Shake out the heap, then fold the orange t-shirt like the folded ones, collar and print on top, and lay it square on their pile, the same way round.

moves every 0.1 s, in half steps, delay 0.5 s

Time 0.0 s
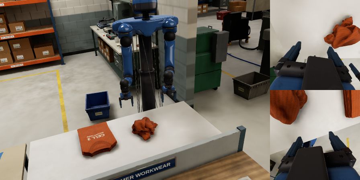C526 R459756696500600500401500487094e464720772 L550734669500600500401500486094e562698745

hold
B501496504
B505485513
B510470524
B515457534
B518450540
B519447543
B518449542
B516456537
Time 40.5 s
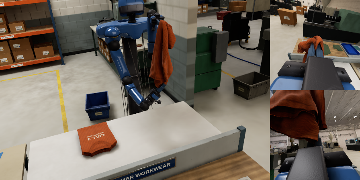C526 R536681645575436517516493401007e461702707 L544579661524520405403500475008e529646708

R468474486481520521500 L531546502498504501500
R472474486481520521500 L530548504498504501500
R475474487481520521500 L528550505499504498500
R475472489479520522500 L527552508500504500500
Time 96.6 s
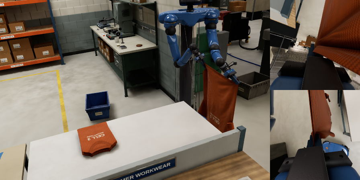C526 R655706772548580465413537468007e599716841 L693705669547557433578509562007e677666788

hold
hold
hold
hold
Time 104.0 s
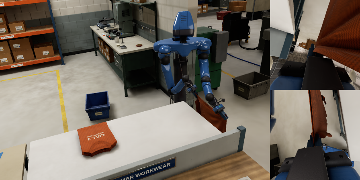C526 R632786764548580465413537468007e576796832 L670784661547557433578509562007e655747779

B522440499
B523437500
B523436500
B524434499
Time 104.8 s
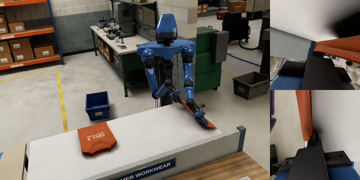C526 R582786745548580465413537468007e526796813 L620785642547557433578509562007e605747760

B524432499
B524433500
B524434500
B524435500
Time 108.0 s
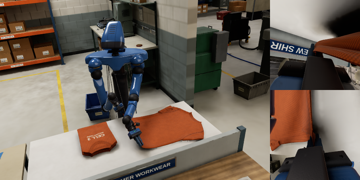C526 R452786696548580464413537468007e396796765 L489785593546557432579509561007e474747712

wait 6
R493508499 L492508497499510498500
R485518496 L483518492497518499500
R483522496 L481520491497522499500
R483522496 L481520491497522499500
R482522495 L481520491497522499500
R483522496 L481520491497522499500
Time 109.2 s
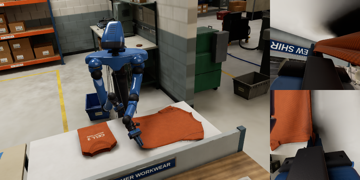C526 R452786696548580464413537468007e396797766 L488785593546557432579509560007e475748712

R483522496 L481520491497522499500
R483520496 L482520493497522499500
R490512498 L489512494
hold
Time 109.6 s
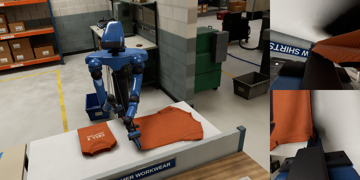C526 R448791695548580464413538468007e393798769 L484790591535556425588509547007e476754715

L498498501500502500500
hold
hold
hold
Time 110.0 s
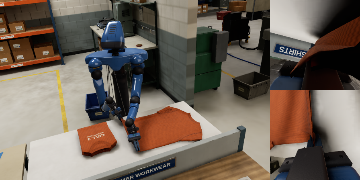C526 R445796694548580464413538468007e391799771 L480794589523554419594509533007e477756716

hold
hold
hold
hold
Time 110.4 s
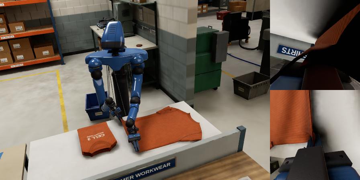C526 R445796694548580464413538468007e391799771 L480794589522554419594509532007e478756716

hold
R498500501500500500535 L500498500500500500535
hold
L499500498
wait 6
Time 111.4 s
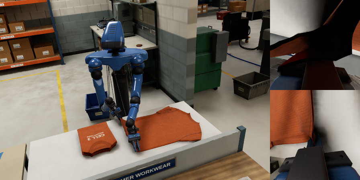C526 R444796694548580464413537468007e391799771 L480794589522554419594509532031e477756716

hold
hold
hold
R499500498
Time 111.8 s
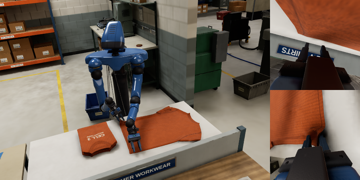C526 R444796694548580464413538468042e390799771 L480794589522554419594509532042e478756716

R497500499 L497498499
R495498498 L493498499500502500500
R490494498 L486494497500508500500
R483490496 L481490495500512500500
R475486493 L473486494500512500500
R474484492 L469482494500512500500
R477480493 L470480496500512500500
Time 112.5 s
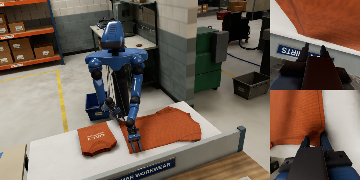C526 R444796694548580464413538468042e390799771 L479794589522554419595509531042e477755715

R481476495 L476476500500512500500
R488472497 L483472505500512500500
R494466496 L489466509500512500500
R496460495 L490460511500512500500
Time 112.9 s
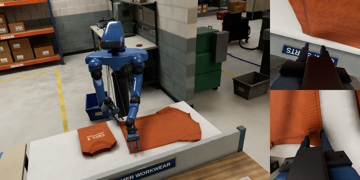C526 R440794693548580464413538468042e390799769 L475792588515554417597509524042e477755715

R497466497 L490466511500508500500
R497482499 L494482507500504500500
hold
hold
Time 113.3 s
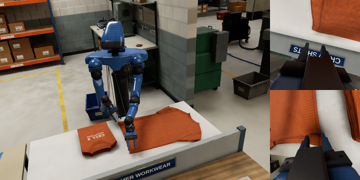C526 R436788691548580464413538468042e390797765 L470786588508554416599509515042e477757716

hold
R501498502 L500496500
R501492502e500492500 L500490500e500494500
R500482500e500482500 L500482500e501484502
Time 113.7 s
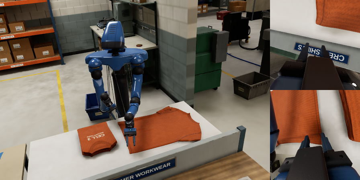C526 R435782691548580464413538468042e391796761 L468780590503554416599509509042e477759718

R500472500e501472502 L501472502e501474502
R500466500e499464503 L501464502e501466502
R500458500e500458500 L500458500e500460500
R501450502e502456495 L500450500e500458500
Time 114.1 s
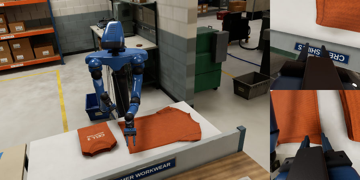C526 R436782691548580464413538468042e391795761 L468780590503554416599509509042e477758717

R500448500e503456492 L498448501e500458500
R500454500e501458497 L500454500e500460500
R500460500e500460500 L500460500e500460500
R500460500e500460500 L500460500e500460500
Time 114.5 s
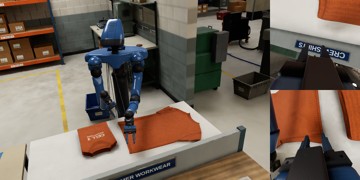C526 R436774691548580464413538468042e391788761 L468772590503554416599509509042e477751717

R500462500e499460503 L500460500e500462500
R501460502e500460500 L500460500e500462500
R501460502e500462500 L501460502e501462502
R500462500e499462503 L501462502e501462502
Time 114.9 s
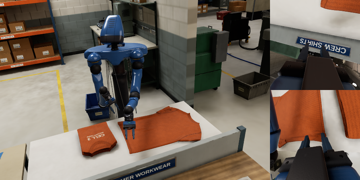C526 R436764691548580464413538468042e392778760 L468762590503554416599509509042e477742717

R500460500e498460501 L500460500e500460500
R500460500e500460500 L500460500e500460500
R500462500e499460503 L498460501e500462500
R498460501e499460503 L498460501e500462500
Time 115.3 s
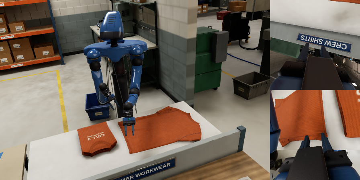C526 R436755691548580464413538468042e392769760 L468753590503554416599509509042e477733717

R498458501e500460500 L500458500e500460500
R500460500e500460500 L500460500e500460500
R501462502e501460502 L501462502e501462502
R501458502e500460500 L500458500e500460500
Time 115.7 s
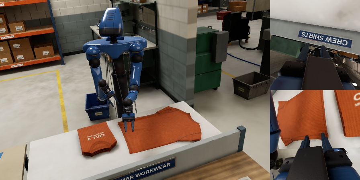C526 R436746691548580464413538468042e392761760 L468744590503554416599509510042e477724717

R500458500e500460500 L500458500e500460500
R500460500e500460500 L500460500e500462500
R500462500e501462502 L501462502e501462502
R500460500e500460500 L500460500e500460500
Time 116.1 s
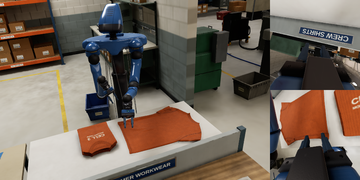C526 R436738691548580464413538468042e391752760 L468736590503554416599509510042e477715717

R501460502e500460500 L500460500e500460500
R501464502e499462503 L500462500e501462502
R500472500e498464510 L501472502e501464502
R500482500e497474508 L501482502e501474502
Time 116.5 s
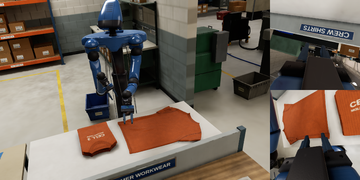C526 R436729691548580464413538468042e392743760 L468727590503554416599509509042e477707717

hold
hold
R500498500
hold
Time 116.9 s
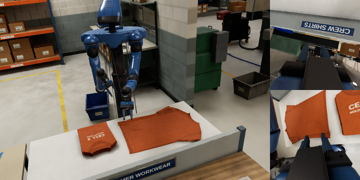C526 R436721691548580464413538468042e391735761 L468719590503554416599509509042e477698717

hold
hold
B503503505
B508509516
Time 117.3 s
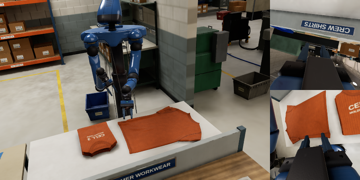C526 R436720691548580464413538468042e391733761 L468718590503554416599509510042e477697718

B514517529
B519524541
B523530549
B526533554
L504500500 B527534556
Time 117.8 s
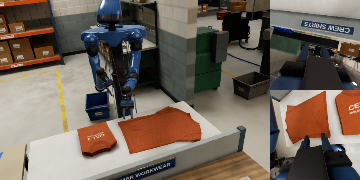C526 R437720690548580465413538467042e394733759 L471718590504554416599508511042e481697717

B525532555
B522528549
B518523541
B513517530
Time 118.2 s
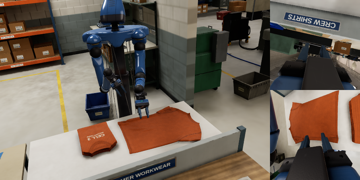C526 R465720683552580471418538456042e415733744 L512718588515554418597508524042e507697716

B508510518
hold
hold
hold
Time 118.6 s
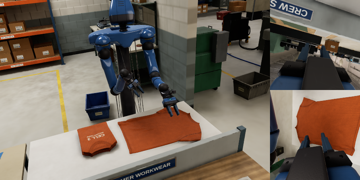C526 R501720679556581480426537444042e439733732 L562719592528555421592509539042e534697718

hold
hold
hold
hold
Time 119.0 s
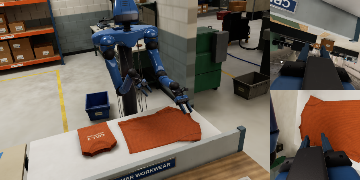C526 R511720680557581483429537440042e444733731 L576719596531555422590509543042e540697719

hold
hold
hold
R472516501498496505500 L499506527502492510500
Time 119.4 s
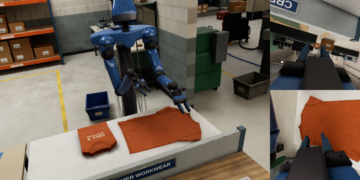C526 R509720680557580483429538440042e444733731 L574718596532554422590508543042e539697719

R448534501494490511500 L504518553503482521500
R440540502493488514500 L504522564502478523500
R440540502493488514500 L501518563502480523503
R442540502495490513500 L499520562504480524500
